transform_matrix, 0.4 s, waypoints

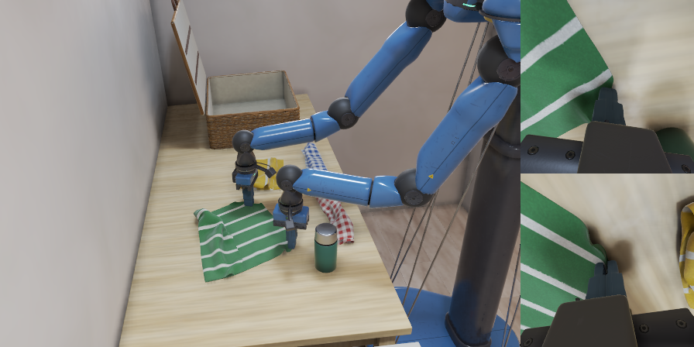R 624 -199 14, 1 0 -100, -35 -94 0, 4. L 514 39 14, 0 0 -100, -93 36 0, 0. Base. Camera 656 1140 926, -5 -86 -52, -99 9 -6
right matrix: 0.937 -0.348 0.005 0.624 -0.348 -0.937 0.001 -0.199 0.005 -0.002 -1.000 0.014; gripper: 0.004
left matrix: -0.357 -0.934 0.000 0.514 -0.934 0.357 -0.005 0.039 0.004 -0.002 -1.000 0.014; gripper: 0.000
base: 0.000 0.000 0.000

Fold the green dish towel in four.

right matrix: 0.937 -0.349 -0.002 0.623 -0.349 -0.937 -0.002 -0.198 -0.001 0.002 -1.000 0.009; gripper: 0.006
left matrix: -0.357 -0.934 -0.001 0.515 -0.934 0.357 -0.004 0.038 0.004 0.000 -1.000 0.009
